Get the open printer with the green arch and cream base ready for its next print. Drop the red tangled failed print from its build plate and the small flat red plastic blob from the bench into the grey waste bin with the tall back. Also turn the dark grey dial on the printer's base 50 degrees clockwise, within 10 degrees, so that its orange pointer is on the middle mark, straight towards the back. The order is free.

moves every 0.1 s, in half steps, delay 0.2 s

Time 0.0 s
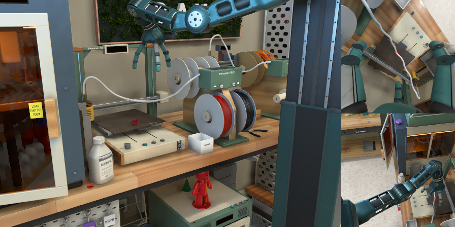C516 R480542575500600500429500430148t500416653i573542653m427542653e524498531

hold
R495500493500494500500t500506500i495497500m505497500
R490502483500482500500t500512500i490494500m510494500
R483502470499472498500t500511500i490494500m510494500
R478502463497468499500t500509500i491495500m509495500
R476504462498464501500t500506500i491495500m509495500
R476504462498464501500t500505500i491495500m509495500
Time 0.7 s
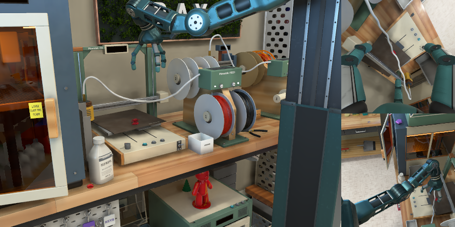C516 R477542571501600499440500420128t500428653i562536653m438536653e524501528

R478502461500464500500t500505500i491495500m509495500
R480502462500464500500t500507500i491495500m509495500
R480504461500462500500t500508500i491495500m509495500
R480502461498462501500t500508500i490494500m510494500
R480502461498464501500t500508500i490494500m510494500
